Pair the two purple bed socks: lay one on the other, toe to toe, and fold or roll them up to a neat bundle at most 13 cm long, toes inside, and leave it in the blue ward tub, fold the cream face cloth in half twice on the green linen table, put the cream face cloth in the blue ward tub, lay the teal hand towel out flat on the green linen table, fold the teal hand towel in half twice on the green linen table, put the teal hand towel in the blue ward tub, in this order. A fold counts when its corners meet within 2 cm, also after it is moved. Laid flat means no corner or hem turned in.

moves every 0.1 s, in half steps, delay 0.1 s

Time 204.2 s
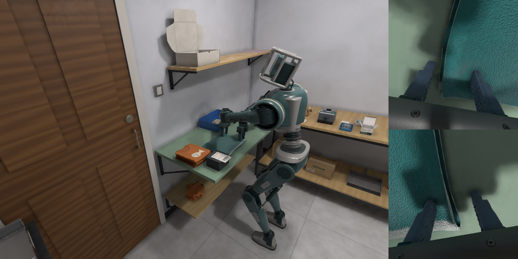C525 R588705602495600494565507575052e646640654 L555704627495600495434493425052e548631557

hold
R502506499 L500508500
R502508499
L500510500
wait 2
R497508495501500497460 L495508496501500497460
R488504486501500497460 L488504486501500497460
R485504481501500497460 L482504480500500500460
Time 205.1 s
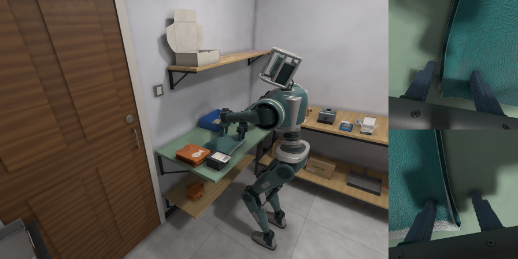C525 R587705601495600495566507575051e646640654 L555704626495600495434493425047e548631557

R485504481 L482504480500500500490
R488504486 L487506484499500498490
R494504494500500500460 L491510491499498498490
R500506500502500499460 L496508497500498500490
R504506503 L500510500502500499490
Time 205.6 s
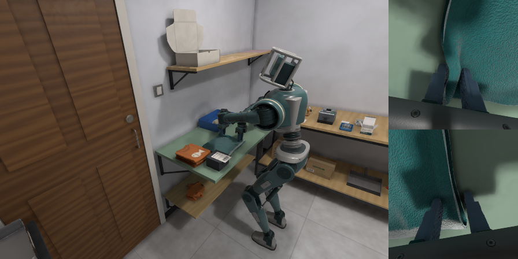C525 R584704597495600495565508575028e641641652 L552704623495600494435493425020e544631553

L501510502501500497490
L503508501501500497491
L500510500500500500494
L500510500500500500494
hold
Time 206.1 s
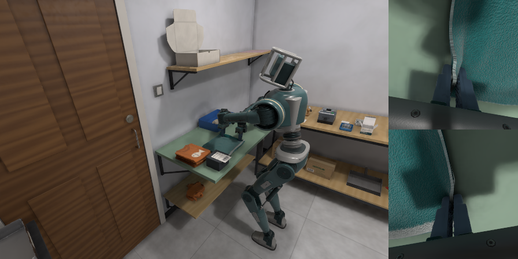C525 R584704598495600495565507575004e641641652 L552704623495600495434493425008e544631553

hold
R512480509505502493500 L507482508505500493500
R520450519508502486500 L514454517511500487500
R522434522512500484500 L518436524516500487500
R523432524515500485500 L523432526516500487500
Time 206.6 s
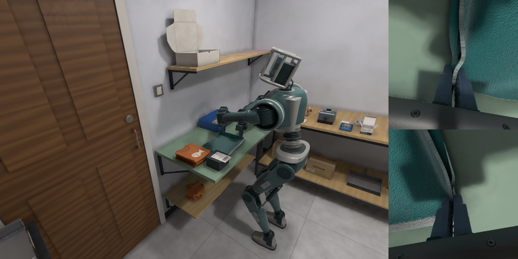C525 R586697601501600500566500575004e640639653 L554697625501600500434501425006e542630552

R525432529516500484500 L525432529516500487500
R529432532516500484500e487448510 L527432533516500484500
R526430531518500483500e481430511 L526428531519500485500
R516434521516500484500e470418503 L517434523520502487500
R487456489e452426488 L486458492514508497500
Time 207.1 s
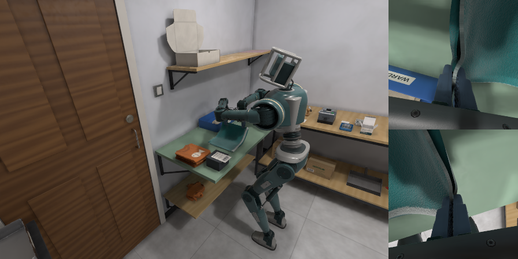C525 R593678608515598516564479574003e636625656 L561678633514598516435521427006e539624551

R455482461500502500500e439446472 L454482459508514510490e456486449
R440502446495502503500e436480462 L441502443504516516500e454488441
R439512444494500506500e441502460 L441512443504516516500
R445524446494500506500e452520463 L443522447503516517500
R446530448494500506500e455524461 L444530449500514516500
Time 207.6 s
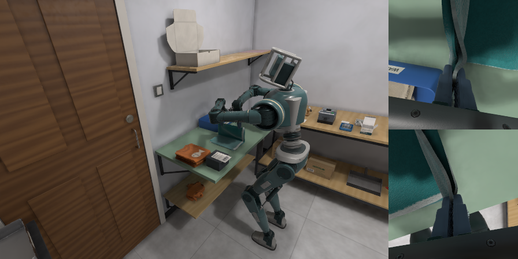C525 R581676597514598515565479574003e621614648 L548676621506597522425519437005e528622538

R446536448494500506500 L447536449500514516500
R450538452494500506500 L450536452502514515500
R470522471496500505500 L470522471500508509500
R490508490
hold
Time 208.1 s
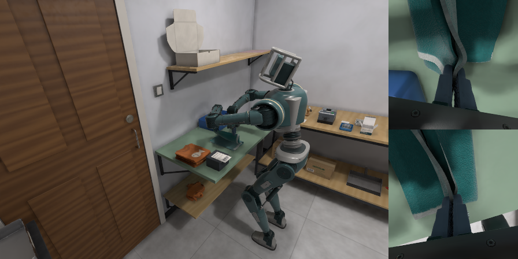C525 R569683586511599511565485574003e611620638 L537683610497597522417510445005e523623525

L500500500
hold
hold
hold
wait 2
R490518483505500497500 L498518492503490480500
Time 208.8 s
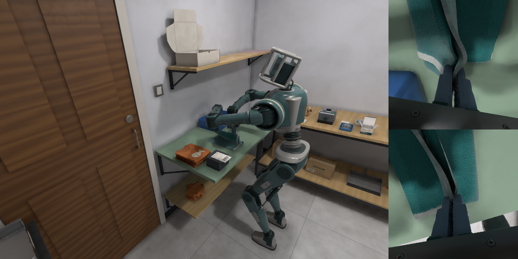C525 R569683586511599510565485574003e611620638 L537683610497597522417510445005e523623525

R480534463510502492500 L497536483506480462500
R474540457513502490500 L495542478506478458500
R477538462511502491500 L494538481506482462500
R481538469510502492500 L490536483508486468500
R481538474510502492500 L487536480510492476500
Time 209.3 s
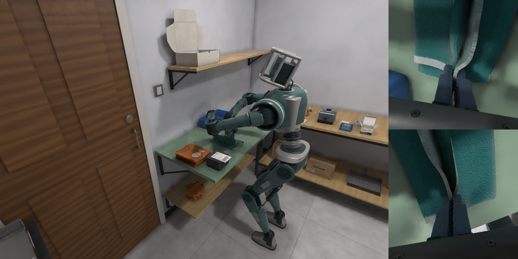C525 R565691577517597518565475572003e602624625 L536691606521594528432534435005e522632516

R481536478510500492500 L484536479511496483500
R483532482508500493500 L485532481512498489500
R490518490 L490518490508500493500
R497506495
L500500500
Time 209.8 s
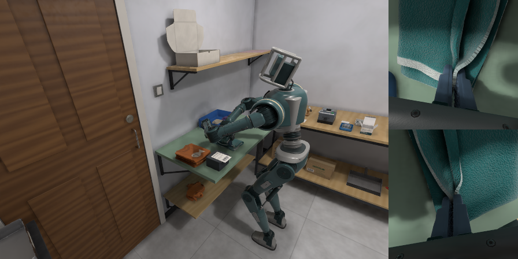C525 R560700572523594525564466569003e597629611 L532699602533587537441550436005e523639508

hold
R500500500500500500527 L500502500500500500525
hold
hold
hold
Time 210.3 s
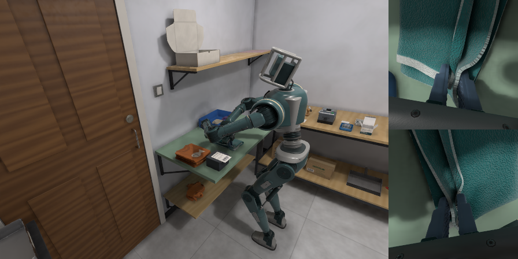C525 R560700572523594525564466569017e597629611 L532700602533587536441549436019e524639508

hold
hold
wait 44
R499496498498500501500 L498496497498500501500
R490478490492500507500 L489478488490498510500
R484460484486498512500e503476521 L478460480478496519500
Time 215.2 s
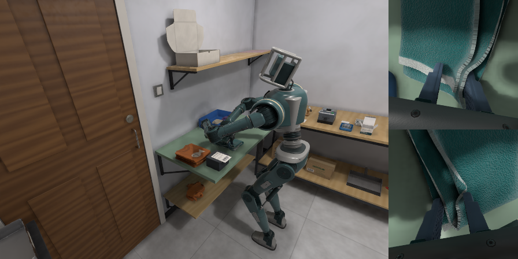C525 R560699572523594524564467570030e597629612 L532699601533587536441549436030e523639508

R503454501484492513500e514468550 L474456482470482516500
R529454527484488513500e534474582 L476464490468464513500
R547464547483486511500e551484595 L484478500471454509500
R556470556484484509500 L487484505474450510500
R560474558488482507500 L487488505475450509500
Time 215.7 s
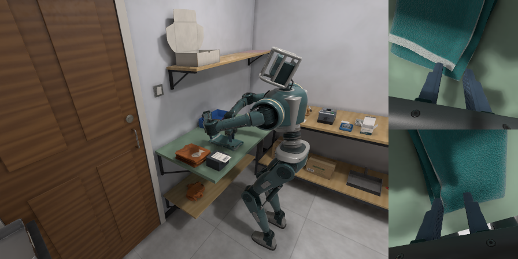C525 R564688576510599512561485578030e604623628 L527690598516597518454523414030e521629513

R560474558489482509500 L488488507478448510500e505478538
R561474560489482509500 L488488507482446512500e506480540
R556474556490484508500 L490488506484450513500e508484535
R535484533495490503500 L492494502489470509500
hold
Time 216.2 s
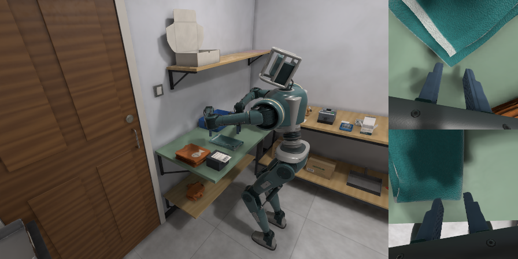C525 R580681592500600501548499588030e626619651 L523687600501600502500502400030e522624524

L497500499500498500500
hold
R501500502500500500500
hold
R500500500
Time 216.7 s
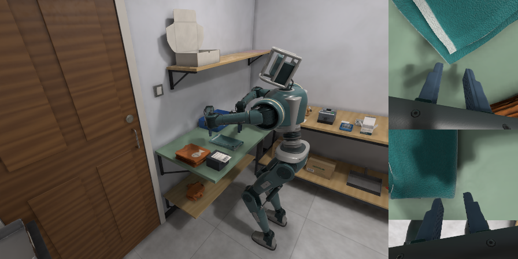C525 R581680593500600500546500589030e628619652 L523686600500600500505500400030e523623525

B500495500
B500488500
B500480500
B500474500
B500471500
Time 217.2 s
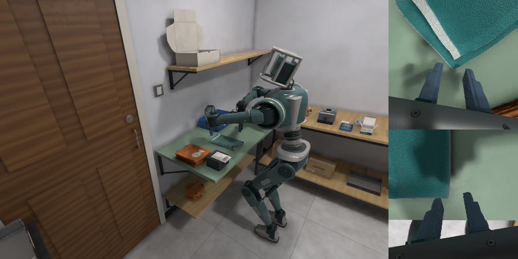C525 R584680597500600500546500589030e631619656 L526686603500600500505500400030e526623528

B500472500
B500476500
B500482500
B500490500
hold
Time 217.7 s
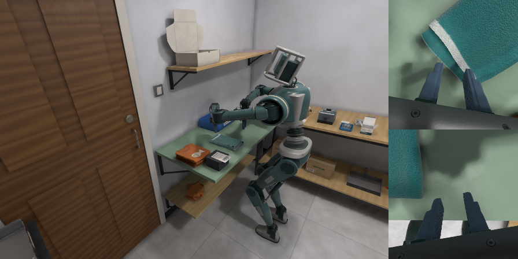C525 R594680608500600500546500589030e640619666 L535686614500600500505500400030e535623539

hold
hold
hold
hold
hold
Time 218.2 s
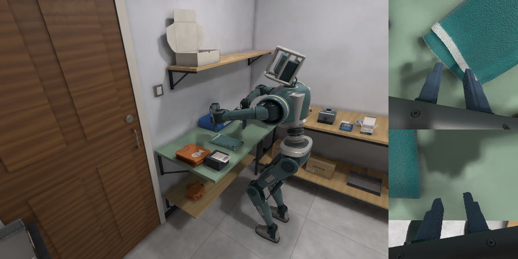C525 R594680608500600500546500589030e640619667 L535686614500600500505500400030e535623540

R469506469500506500508 L497500483500520500508
R438510438500510500500 L493500467500540500500
R428512423500512500500 L490500457499546498500
R429514425500514500500 L493500458499546498500
R430518427500514500500e432510423 L493504463502544499500
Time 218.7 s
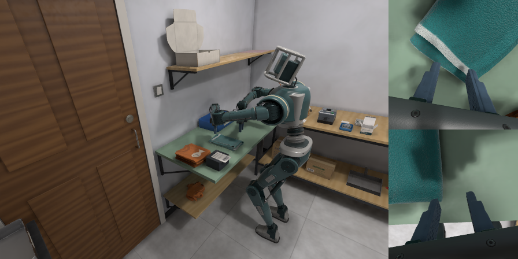C525 R583682597500600501551499586038e628621657 L534686609500600500481500402038e533623534

R431522429500512500500 L490512462503542498500
R432530430502512499500 L488520461503540496500
R439540435503512498500 L488528466504538495500
R450548448504510500500 L491538471504530495500
R464554463503508501500 L493546479505520497500
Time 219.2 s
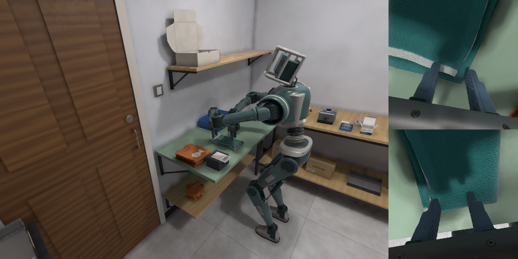C525 R565690577503600502562497579038e612626633 L531690598502600503444504417038e531624522

R481558483 L496552489502512499500
R494552497 L499548498500504500500
R498532501 L501530502
R500510500
hold
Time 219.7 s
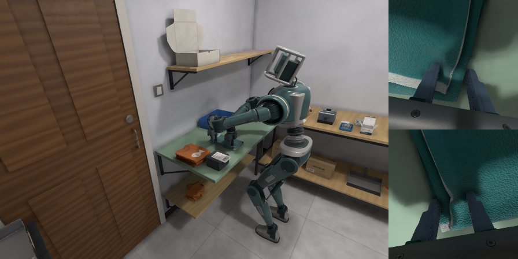C525 R560702572503600503564496576038e610633623 L530702596504600504436506424038e532629520

L500504500
R501502502500500500490 L500504500500500500490
R505502509500500500490 L506502506500500500490
R510500515500500500490 L510500513500500500490
R510500515500500500490 L510502515500498500490
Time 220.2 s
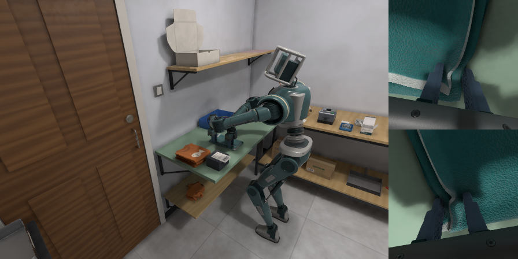C525 R561702573502600503564496577028e610633624 L531702597504600505435506424024e533629520

R510502513499500498490 L509502511498498501490
R508502510499500498491 L506502506498500501491
R505502504500500500493 L502502503500500500493
R501502502500500500495 L500502500500500500495
R501504502502500499495
